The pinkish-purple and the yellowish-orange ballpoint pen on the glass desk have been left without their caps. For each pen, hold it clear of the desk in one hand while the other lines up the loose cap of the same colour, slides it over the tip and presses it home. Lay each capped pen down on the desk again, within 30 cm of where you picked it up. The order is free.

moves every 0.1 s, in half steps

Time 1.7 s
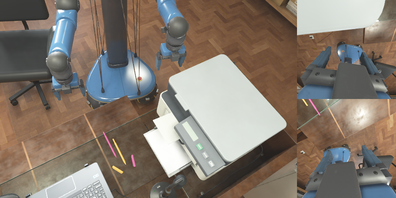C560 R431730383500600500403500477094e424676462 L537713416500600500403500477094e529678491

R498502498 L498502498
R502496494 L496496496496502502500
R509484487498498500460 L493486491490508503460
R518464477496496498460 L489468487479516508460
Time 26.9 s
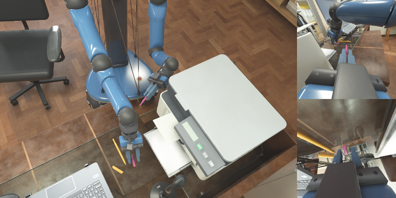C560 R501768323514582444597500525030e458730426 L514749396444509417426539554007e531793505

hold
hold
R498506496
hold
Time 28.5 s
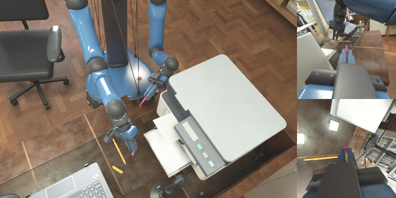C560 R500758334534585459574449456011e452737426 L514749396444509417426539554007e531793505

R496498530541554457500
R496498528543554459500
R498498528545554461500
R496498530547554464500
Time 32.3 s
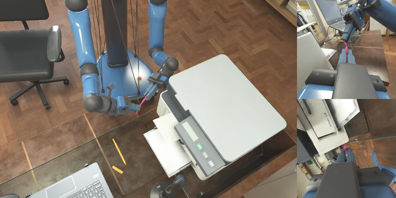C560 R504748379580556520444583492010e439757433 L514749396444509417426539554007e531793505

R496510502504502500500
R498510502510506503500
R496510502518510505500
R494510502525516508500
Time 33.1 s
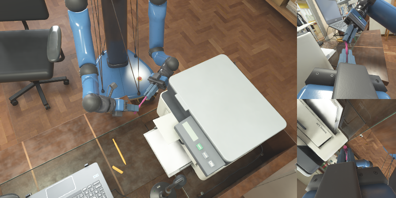C560 R503750380581556520441574531010e438759434 L514750396444509418426539555007e532793505

R500506502528518506500
R500504500518510503500
R500502498508504503500
hold
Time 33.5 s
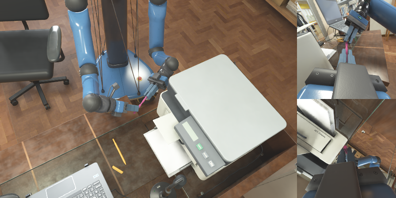C560 R503750380580556521442567546010e438759434 L514749396444509417426539554007e531793505

hold
hold
R502502502
R506502506
R509502511
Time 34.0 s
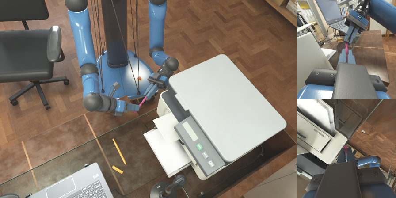C560 R504750381580556521442567546010e439759434 L514749396444509417426539554007e531793505

R511500515
R511500515
R509502513
R511502513
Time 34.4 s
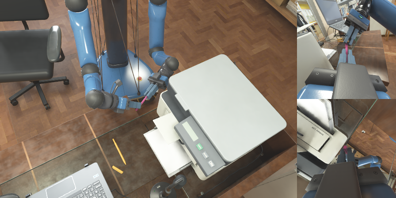C560 R505750384580556520442567546010e440761436 L514749396444509417426539554007e532793506

R513502515
R513502517
R513502517
hold
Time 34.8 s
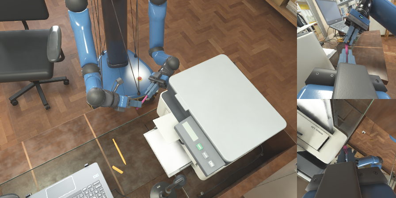C560 R506749385580557518442567547010e440762437 L515749397444508418426539555007e532793506

hold
R511504511
hold
R509504509
R502504500
R497504492 L489504485502500500529
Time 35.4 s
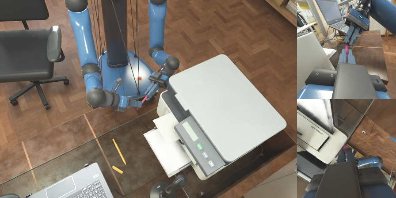C560 R506749385580557519442567547010e440762437 L515749397444508418426539554007e532793506

R497504492
hold
L496502496
hold
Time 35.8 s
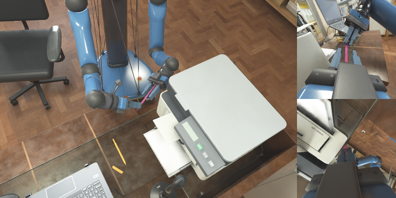C560 R506750384580556520442567546010e440761436 L514749396444509418426539555036e532793505

hold
R498502498
R491504487
R482506475
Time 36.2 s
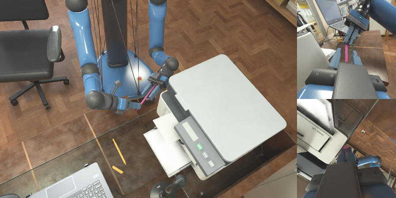C560 R504750383580556521442567546010e439760436 L514749396444509418426539555036e532793505

R468506453
R457508436500502500500
R453510428502506502500
R455510430506512506500
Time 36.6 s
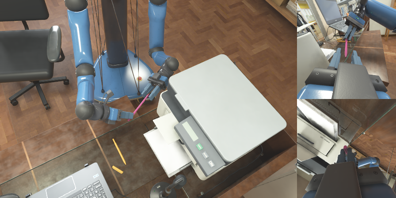C560 R496751369580556519442565549010e435753429 L514749395444509418426539555036e532793505

R466510443515524511500
R478512454523538518500
R489514465528552522500
R496514474534562525500
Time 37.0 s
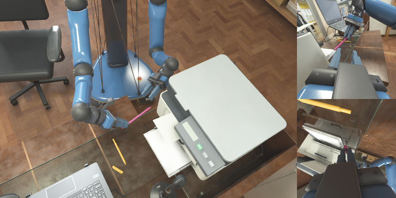C560 R491754360575565505455545577010e434750427 L514749396444509418426539555036e532793505

R498514478534566521500
R498514476533570517500
R498516476531572514500
R498514476529572510500
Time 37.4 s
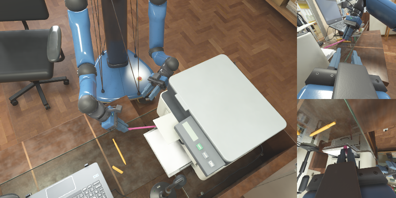C560 R491756356564576485499520598010e437753430 L514749396444509418426539555036e532793505

R498514476526574506500
R498514478524574504500
R498516478520572502500
R498520480516566499500
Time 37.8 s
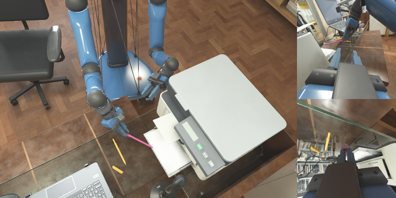C560 R491759351548581467552504586010e442756433 L514749396444509418426539555036e532793505

R497530484510552497500
R499538488506534496500
R498538494504516498500
R498534498
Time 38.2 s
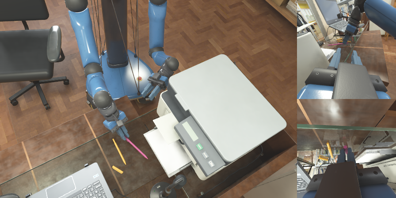C560 R491766349542582461569500572010e444760436 L514749396444509418426539555036e532793505

R500524498500500500500
R500514498
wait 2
R498504498500500500512
hold
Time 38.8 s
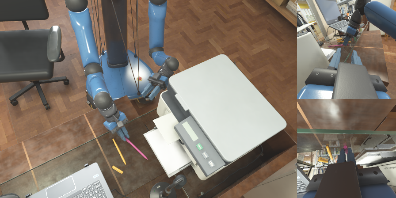C560 R491768349541582460569500572010e443761437 L514749396444509418426539555036e532793505

hold
hold
hold
R500504498
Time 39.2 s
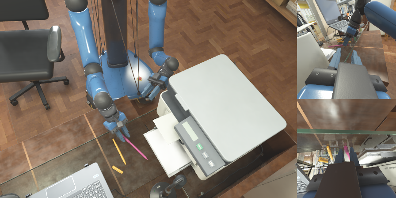C560 R491768349541582460569500572022e443761437 L514749396444509418426539555036e532793505

R500500498
R500492498
R498480496502502502500
R494470494506504504500
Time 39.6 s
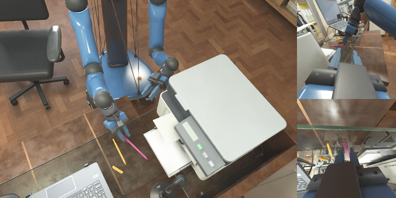C560 R491765349540583461570500572022e444760436 L514749396444509418426539555036e532793505

R485472487513506509500
R474480478523512518500
R468490471530514524508
R468498471530516524500
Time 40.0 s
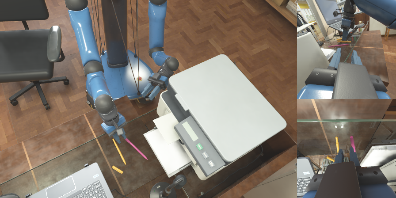C560 R485761344525593474576498565022e447745428 L514749396444509418426539555036e532793505

R470502474528516524500
R473504480524512522500
R479504484517510517500
R487506489509506511500
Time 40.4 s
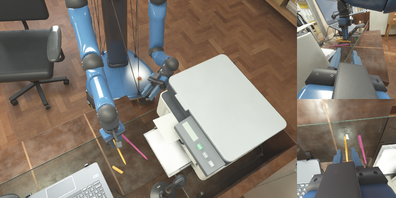C560 R480761341509599488582500557030e449723421 L514749396444509418426539555036e532793505

hold
hold
hold
hold
hold
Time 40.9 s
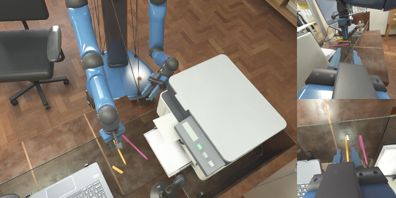C560 R480761341508599488582500557030e449720420 L514749396444509418426539555036e532793505

hold
hold
R502510496
R502520496
R502528498
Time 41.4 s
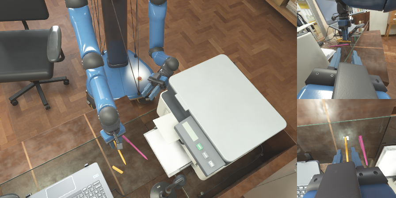C560 R480763341508599488582500557030e449721421 L514749396444509418426539555036e532793505

R502534498
R502532496
R502526496
R500516498
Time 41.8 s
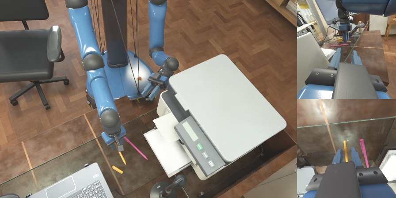C560 R481769341508599489582500557030e450723421 L514749396444509418426539555036e532793505

R498510496500500500470
R498508496
hold
hold
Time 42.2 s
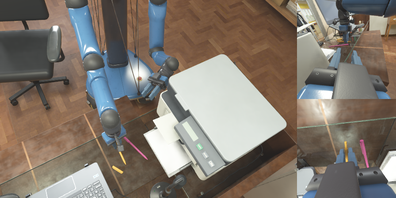C560 R481770341508599488582500557008e450724421 L514749396444509418426539555036e532793505

hold
R498504496
R498502496
R498494496
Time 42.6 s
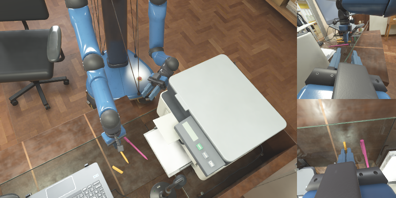C560 R481769341508599489582500557007e450724421 L514749396444509418426539555036e532793505

R500482498
R502468502498492498500
R505460508496480494500
R511468517495462492500
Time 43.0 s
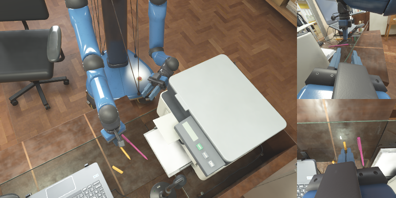C560 R482762342512598487575500566007e449726421 L514749396444509418426539555036e532793505

R516480525491446489500
R518488529485436487500
R519490534479430486500
R519492536475430486500
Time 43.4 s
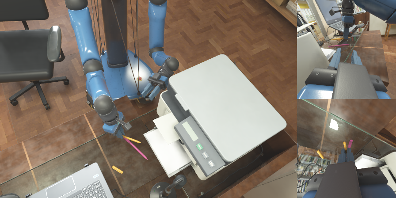C560 R486758350528594483534506594007e447739425 L514749396444509418426539555036e532793505

R519492536473432488500
R519492536471432488500
R519492534467432487500
R519492536465434489500
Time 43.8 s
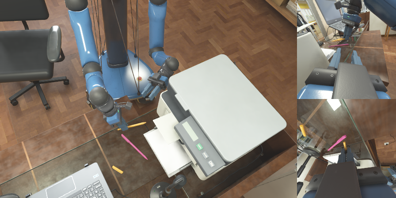C560 R491755358546586480485530594007e444751430 L514749396444509418426539555036e532793505

R519492536463436491500
R521492536461436491500
R521492534459440491500
R518492531462450493500
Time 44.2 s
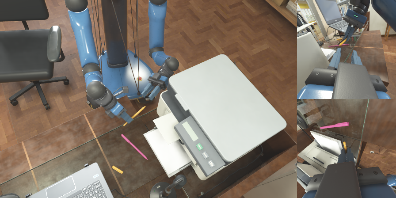C560 R496753367561577480449557564007e441760436 L514749396444509418426539555036e532793505

R516494527468460494500
R513498519480474494500
R507500511490488497500
R502502504496496500500
